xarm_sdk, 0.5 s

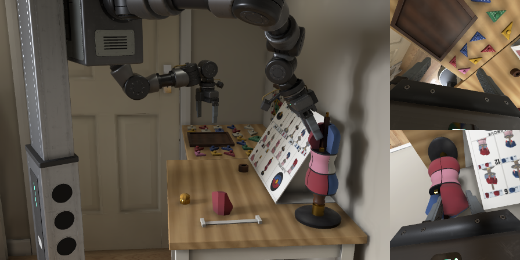R 476 -541 251, 45 -24 -86, 48 88 1, 51. L 570 135 141, 0 0 -100, 0 -100 0, 110. Base. Camera -397 -1294 556, 52 81 -26, 85 -53 1
right.set_servo_cartesian([476.1, -540.7, 251.1, 179.4, 30.3, 150.9])
right.set_gripper_position(394)
left.set_servo_cartesian([570.4, 134.6, 141.5, 179.9, 0.0, 0.0])
left.set_gripper_position(850)
base.move(0.0, 0.0, 0.0)

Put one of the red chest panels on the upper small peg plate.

right.set_servo_cartesian([476.5, -541.0, 250.1, 179.4, 30.3, 150.9])
right.set_gripper_position(472)
left.set_servo_cartesian([570.7, 134.4, 141.4, 179.9, 0.0, 0.0])
base.move(0.0, -0.1, 0.0)
